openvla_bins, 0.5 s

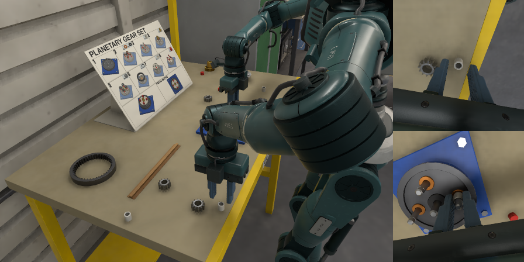R 125 -84 1032, 4 83 56, 55 -48 68, 15. L 59 151 709, 4 83 55, 90 21 -38, 32. Base. Camera 563, -4 -83 -55

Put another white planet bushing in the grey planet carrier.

128 128 128 128 128 128 70 128 144 134 128 128 128 74 128 128 128
